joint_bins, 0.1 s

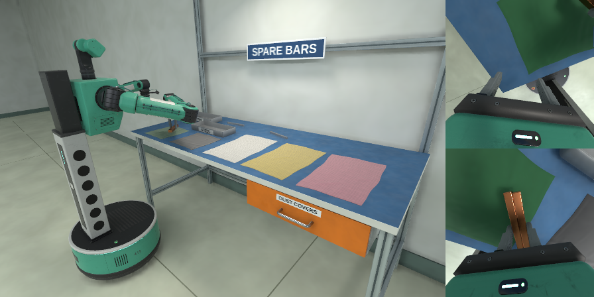R joints 69 34 -76 111 74 -98 40, 516 -107 857, 0 0 -100, 56 -83 0, 30. L joints 81 39 -77 122 88 -100 45, 464 132 950, 0 0 -100, -60 -80 0, 77. Torso joints 580. Base. Camera -477 -1567 1332, 67 65 -36, 68 -73 -5

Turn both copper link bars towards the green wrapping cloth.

129 125 127 128 128 128 119 46 127 128 128 129 127 128 117 167 128 128 128 128
